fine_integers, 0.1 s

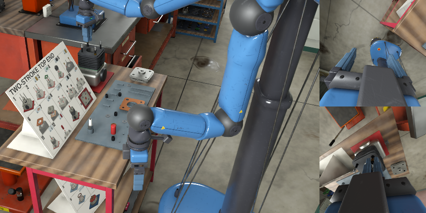R 660 -433 1007, 0 0 -100, -50 -87 0, 10. L 347 347 940, 0 0 -100, 17 -99 0, 94. Base. Camera 309 1145 1775, -1 -81 -58, -100 -4 8
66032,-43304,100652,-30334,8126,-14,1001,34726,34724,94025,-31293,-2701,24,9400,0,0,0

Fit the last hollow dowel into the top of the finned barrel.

66055,-43307,99585,-30334,8125,-19,1,34753,34699,94013,-31292,-2702,28,9400,2,3,2
